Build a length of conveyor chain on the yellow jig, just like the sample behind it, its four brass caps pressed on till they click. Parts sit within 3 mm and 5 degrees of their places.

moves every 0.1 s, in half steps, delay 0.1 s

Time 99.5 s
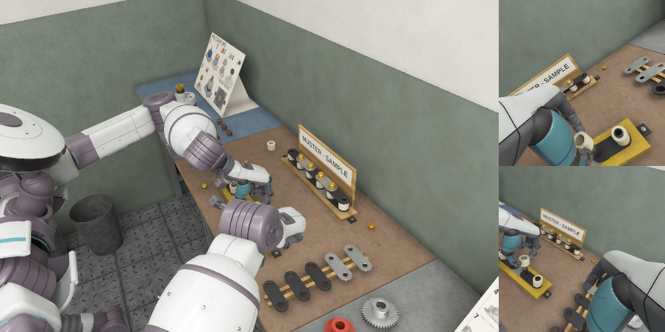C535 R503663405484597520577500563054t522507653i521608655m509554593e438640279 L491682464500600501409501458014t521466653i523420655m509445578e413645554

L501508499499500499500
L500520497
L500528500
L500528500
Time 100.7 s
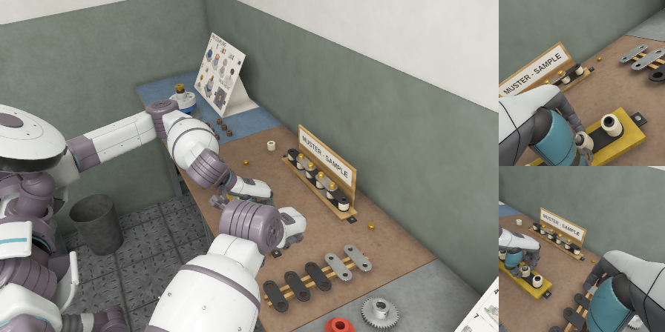C535 R503663405484597520577500563054t522507653i521608655m509554593e438640279 L491695464501600500409501458014t521466653i523420655m509445578e413652555

hold
hold
Lt501495499i501505499
Lt500499500i500501500
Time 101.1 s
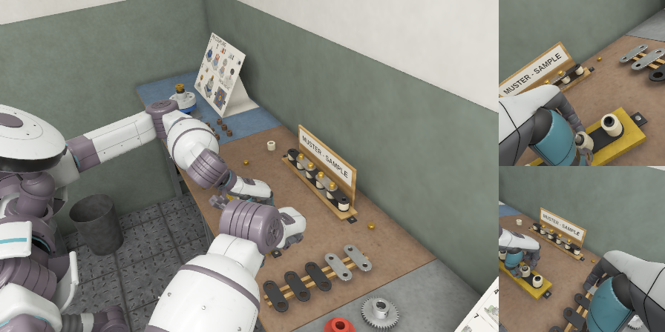C535 R503663405484597520577500563054t522507653i521608655m509554593e438640279 L491695464501600500409501458014t521467653i523420655m509445578e413653555

Lt500501500i500499500
hold
Lt500501500i500499500
Lt500501500i500499500
Lt500505500i499495500m500500501
Lt500506500i499493500m500501507
Lt500504500m500502509
Lt501500500m500502509
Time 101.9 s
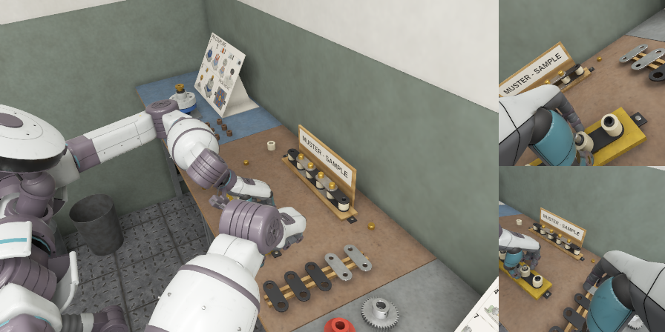C535 R503663405484597520577500563054t522507653i521608655m509554593e438640279 L491695464501600500409501458022t521472653i522414655m509445581e413653555

Lm500500507
Lt500499500m500500503
L500488500m500499503
L501470501
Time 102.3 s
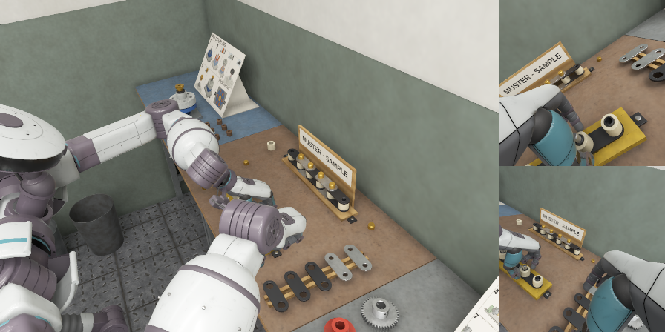C535 R503663405484597520577500563054t522507653i521608655m509554593e438640279 L491695464501600500409501458023t522473653i522411655m509447590e413653555

L502444510
L504422525e488456513
L505418551m500500501e474452525
L507432578e456466541
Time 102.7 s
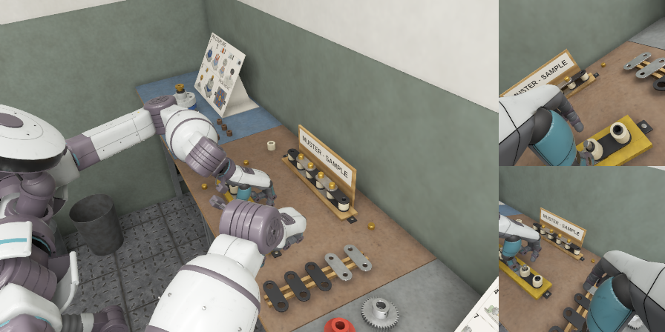C535 R503663404484596520577500563054t522507653i521608655m509554593e438640279 L492685467501600500409501458024t521472653i522411655m509446592e412647556

L511460597e445486550
L513484607e440500553
L515502611e438506549
L515512611
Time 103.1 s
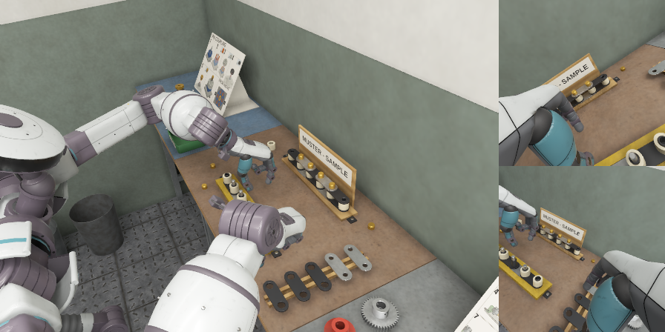C535 R503663405484596521577500563054t522507653i521608655m509554593e438640279 L493675483501600500409501458024t521472653i522411655m509446593e401643566

L513516610
L512522609
L514518608e448514533
L515518611e446508532
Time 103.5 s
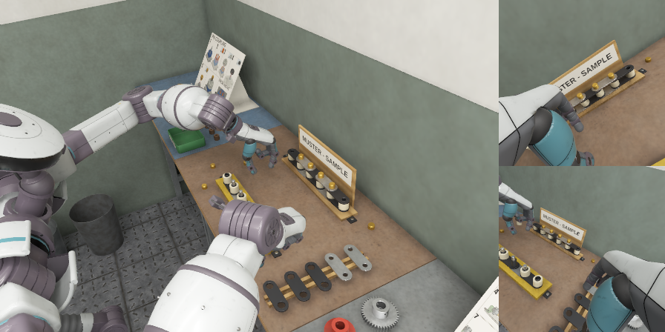C535 R503663405484596521577500563054t522507653i521608655m509554593e437640279 L497678509501600500409500458024t521472653i522411655m509446593e388647575

L513516610e450508528
L512516609e454510523
L513520610e461512519
L515518611e462510517
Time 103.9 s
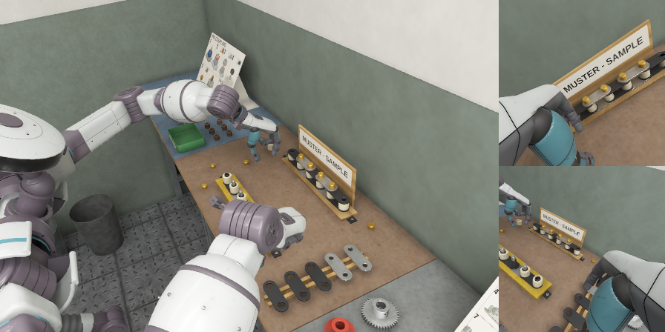C535 R503663405484596521577500563054t522507653i521608655m509554593e438640279 L499682533500600500409500458024t521472653i522411655m509446593e378649581

L513520610e468510514
L513520607e469510513
L513522607e478510509
L513524601e486512506
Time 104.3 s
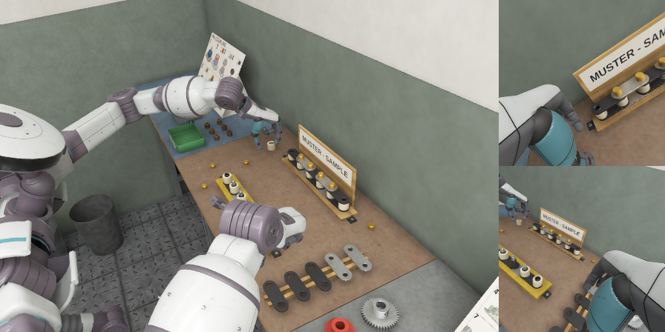C535 R503663405484597520577500563054t522507653i521608655m509554593e438640279 L502686556500600500409500458024t521472653i522411655m509446593e371651584

L511526583e487512505
L507528558
L504520531
L502510510
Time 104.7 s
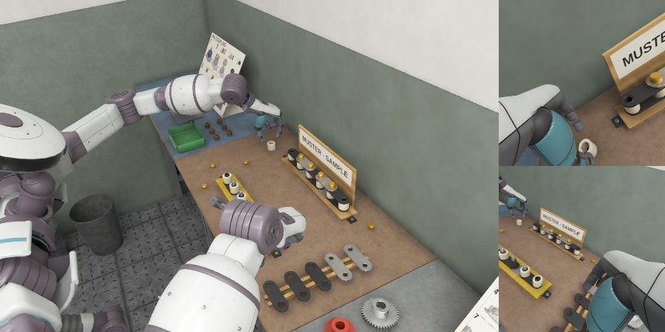C535 R503663405484597520577500563054t522507653i521608655m509554593e438640279 L504691573500600500409500458024t521472653i522411655m509446593e368653585

L500500500
hold
L500500500
hold
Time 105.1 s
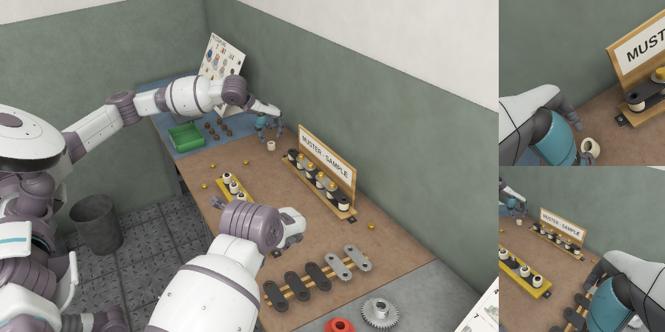C535 R503663405484597520577500563054t522507653i521608655m509554593e438640279 L504692576501600500409501458024t521472653i522411655m509446593e368654585

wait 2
L500516500501500501500
L500534500
L499542501501498501500
L499534501
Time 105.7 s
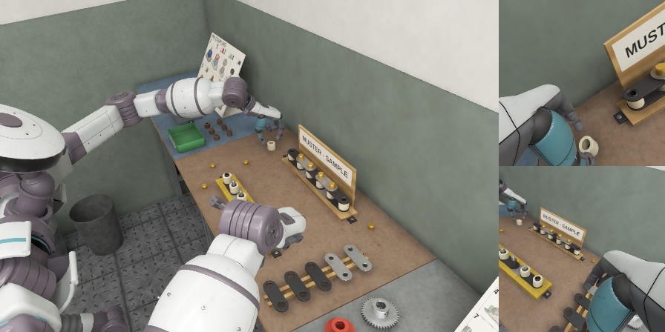C535 R503663404484597520577500563054t522507653i521608655m509554593e438640279 L504695576500600501409501458024t521472653i522411655m509446593e368655585

L500518500
hold
hold
Lt500499500i500504499
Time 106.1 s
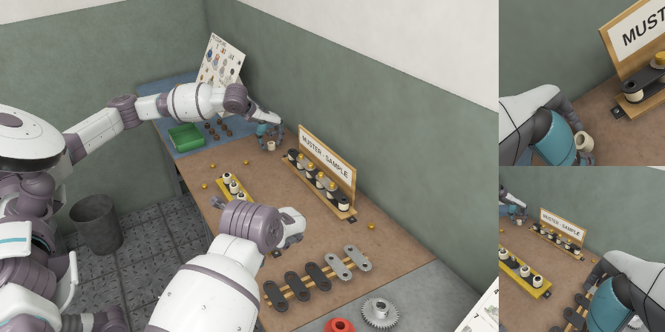C535 R503663404484597520577500563054t522507653i521608655m509554593e438640279 L504700576500600501410500457024t521472653i522411655m509446593e368657585

Lt500495500i501507499
Lt500492500i501510500
Lt500490500i501511500
Lt500489500i501506500
Lt500499499i500502499
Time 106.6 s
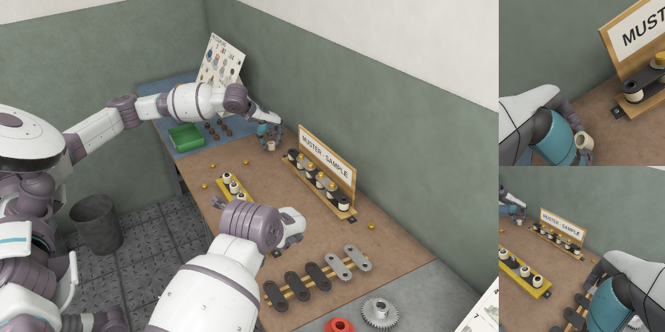C535 R503663405484597520577500563054t522507653i521608655m509554593e438640279 L504700576500600501410501457013t521467653i523420655m509446593e368657585

Lt501496498i501506498m500500497
Lt502493497i502510497m500501496
L500498497m500501496
L496488483t501490498i501510498m500500496
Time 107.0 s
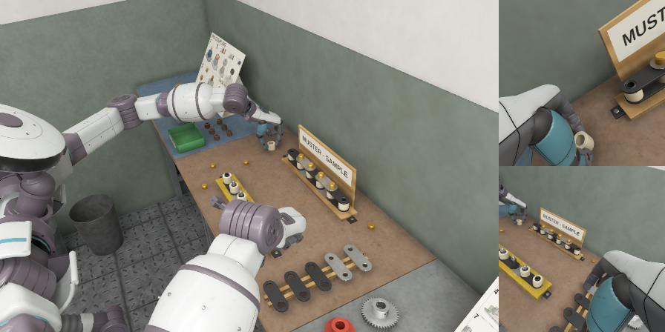C535 R503663405484597520577500563054t522507653i521608655m509554593e438640279 L504701576500600501410500457013t521466653i523420655m509446590e368657585

L493478463m500500496e499486501
L486470435m500500496e499482501
L481468412m500500496e507486498
L479468396e513490495
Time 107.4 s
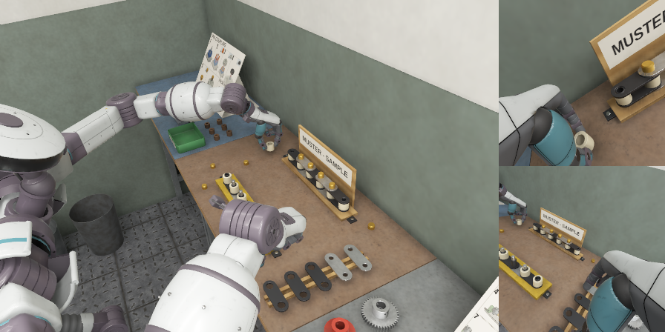C535 R503663405484597520577500563054t522507653i521608655m509554593e438640279 L503697568500600501410501457012t521466653i523421655m509447585e368655585

L479472393m500500496e517488494
L479472393e525486490
L477474392e525488490
L478472390499502501500m500498498e531488487
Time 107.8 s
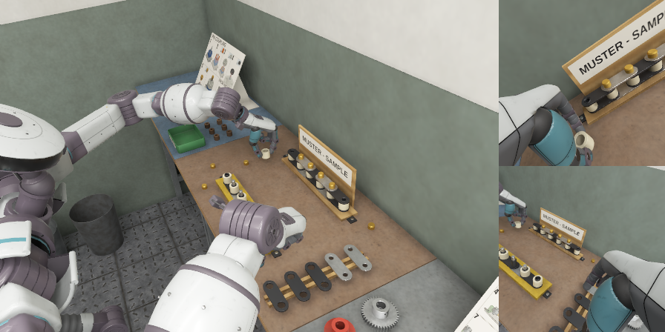C535 R503663405484597520577500563054t522507653i521608655m509554593e438640279 L498690546501600501410501457012t521466653i523421655m509446581e371653584

L478472390e536486484
L478474390e542486481
L478474390e550486475
L478474390e553484472
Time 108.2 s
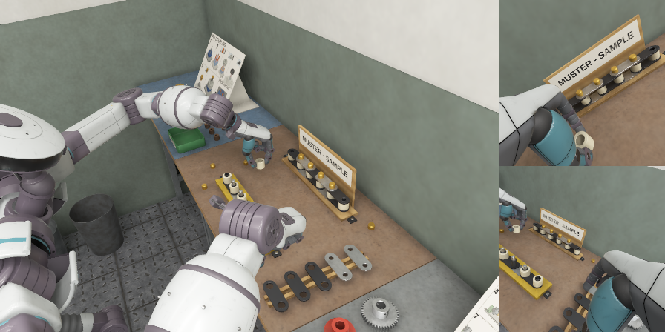C535 R503663405484597520577500563054t522507653i521608655m509554593e438640279 L493685523501600501410501457013t521466653i523421655m509444579e379650580

L477476392e557482468
L477478392e557480465
L477482392e561486461
L480490395e561490458
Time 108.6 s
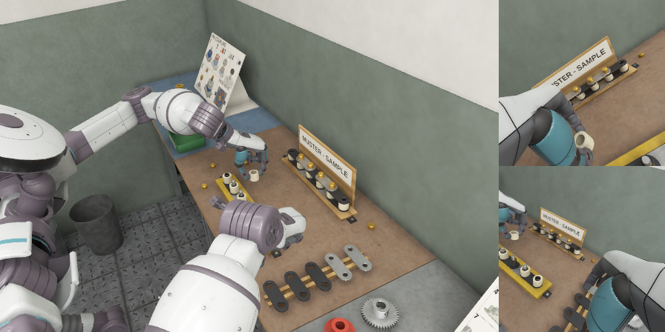C535 R503663405483597520577500563054t522507653i521608655m509554593e438640279 L489680499501600501410501457013t521466653i523421655m509444579e390646574

L481506406499500501500e555494458
L489516435
L494526468
L498518490
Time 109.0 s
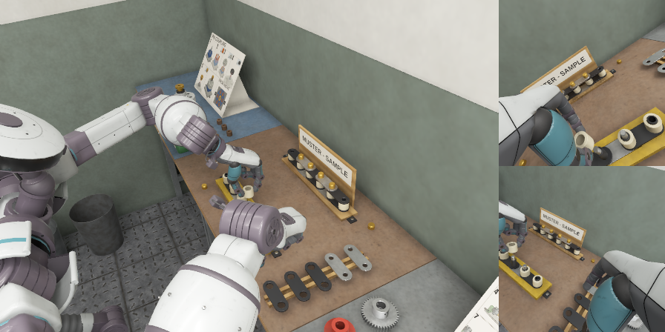C535 R503663404484597520577500563054t522507653i521608655m509554593e438640279 L485679481501600501409501458013t521466653i523421655m509444579e401645566

hold
hold
hold
hold
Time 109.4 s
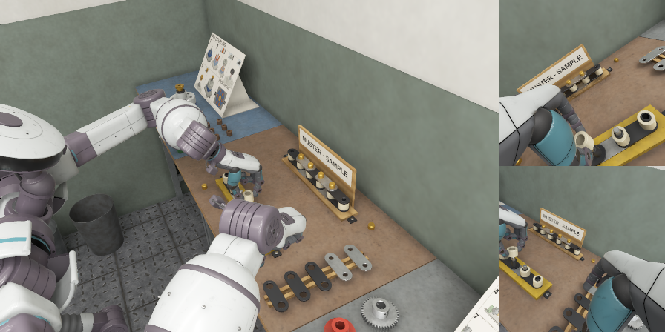C535 R503663405484597520577500563054t522507653i521608655m509554593e438640279 L485682479500600500409500457013t521466653i523421655m509444579e402646565

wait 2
L499502501500500497500
L497508500501500496500
L499520499503500497500
L500530500
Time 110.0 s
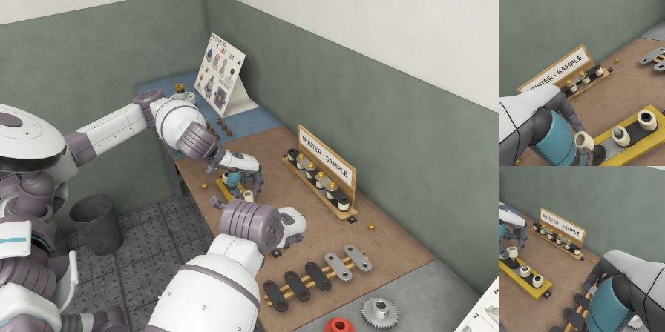C535 R503663405484597520577500563054t522507653i521608655m509554593e438640279 L485682479501600500410501457013t521466653i523421655m509444579e401647566

L500530500
L501524501
L500526500
L500532500
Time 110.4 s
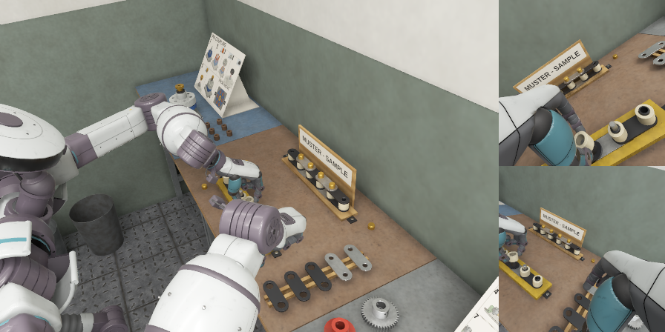C535 R503663405484597520577500563054t522507653i521608655m509554593e438640279 L485689479502600501410503458013t521466653i523421655m509444579e401650566

L500532500e497512503
L500526500
L500514500
L500504500
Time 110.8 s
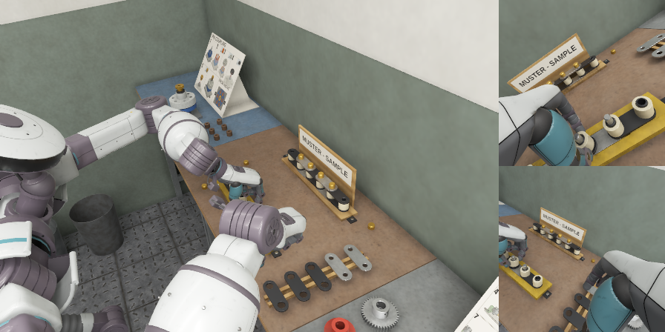C535 R503663405484597520577500563054t522507653i521608655m509554593e438640279 L484695479502600502409503458013t521466653i523421655m509444579e401653566

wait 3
Ri500501500
Rt500495501i500506501
Rt500488500i500514500
Rt500482499i501515499
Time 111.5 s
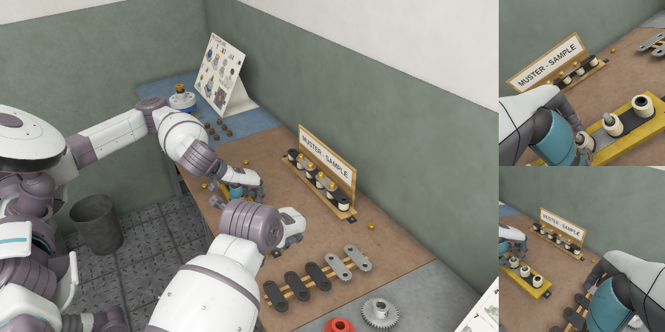C535 R503663405484597520577500563056t521506654i521611655m509554593e438640279 L484695479502600501410503458013t521466653i523421655m509444579e401654566

Rt500485498i501513498
Rt500491498
hold
hold
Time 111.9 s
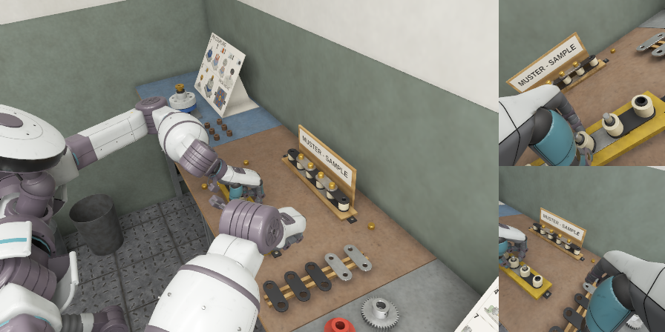C535 R503663405484597520577500563083t521488652i522628653m509554593e438640279 L484696479502600501410503458013t521466653i523421655m509444579e401654566

hold
hold
R497516500497502497500t500506501i499499500 Lt501491498i501509497
R493534499494508495500t500509501i499496501 Lt501496499i501504499
R489556498488514492500t500511501i500493501 Lt500501500i500499500
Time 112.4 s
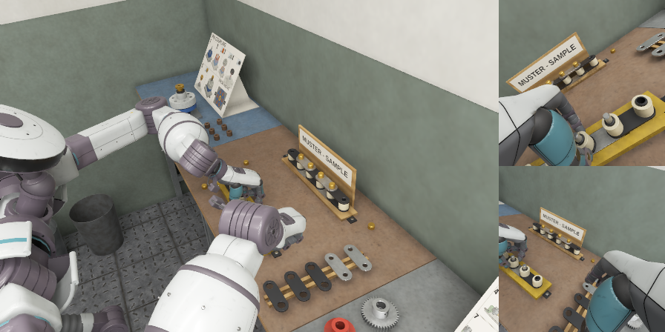C535 R503664404484597520578500563082t521488652i522626654m509554593e438640279 L484695479502600501410503458013t521466653i523421655m509444579e401654566

R487572496485518489500t500511501i500493500 L500498500
R486584498484520488500t500511500i500493499 L497484506i500499500
R486590498484522485500t500511500i500495498 L491466516497502500500t500501500
R487586499484520485500t500510499i500494499e509504505 L476454538496504499500t500502500i500498500
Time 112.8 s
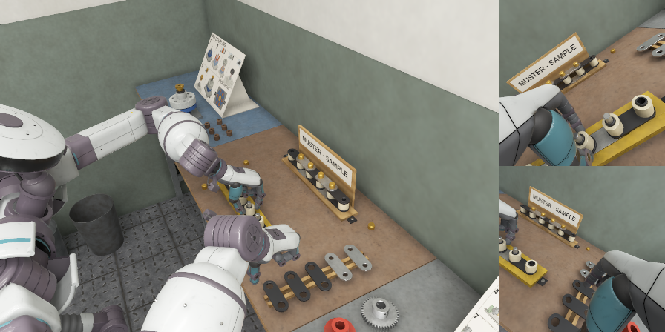C535 R501679404493599512585500553062t521502653i521614656m509554593e436643278 L484694479502600501409503458016t521468653i523419655m509444579e401653566

R489578500487518488500t500510495i500492500e514502508 L461450560494506497500t500504500i499497500
R493558502491512492500t502511487i500490496e514502508 L451452577491508498500t500502500i499496500m500501505
R496542502494506497500t502511482i501490490e509504505 L447462584492508500500t501500500m500500507
R500520500i502491485 L446466586492508500500t500499500m500500507
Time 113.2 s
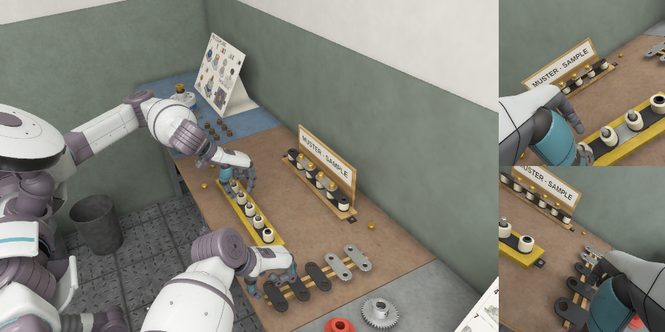C535 R499695403502600503591497542042t522517648i522604654m509554593e438644279 L477684490504600497408502461020t521471653i523416655m509445580e387650576

Rt501506492i503492485 L444470587491508498500e378498553
R500500500t500505498i502491491 L443474589491508498500m499500503e373498546
Rt500507498i500496501m500500499 L443472589493508499500m499500503e371494539
Rt500498500i500501499m499500500 L444472587492508500500e374496531
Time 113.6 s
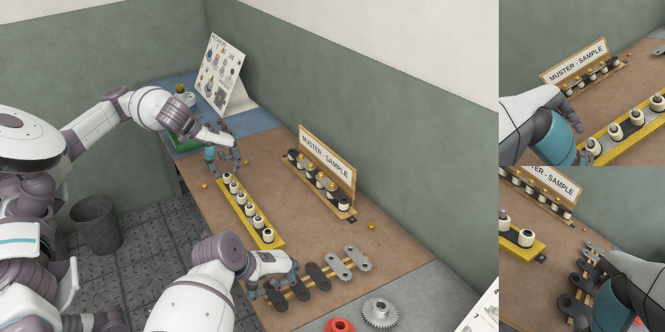C535 R499698403502600502591497541028t524525634i524592637m509554593e439645280 L467679506505600492406502466020t521470653i522414655m509445587e361650588

Rt500499500i500499498m500500501 L446474589490508499500m500500503e374498522
Rt500499500i500499497m500500501 L446474589490508499500m500500503e375496515
Ri500498499 L446474589493508499500
Rt501508498i501491498m500500497 L444474587493508499500m500500502
